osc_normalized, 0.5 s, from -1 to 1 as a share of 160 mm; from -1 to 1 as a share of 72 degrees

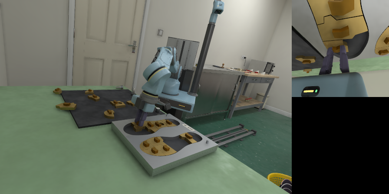R 797 18 44, 14 -11 -98, 60 80 0, 18. Camera 1356 172 336, -92 -25 -31, -31 94 17

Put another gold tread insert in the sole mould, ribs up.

[0.002, 0.002, -0.006, 0.000, 0.000, 0.000, 0.10]
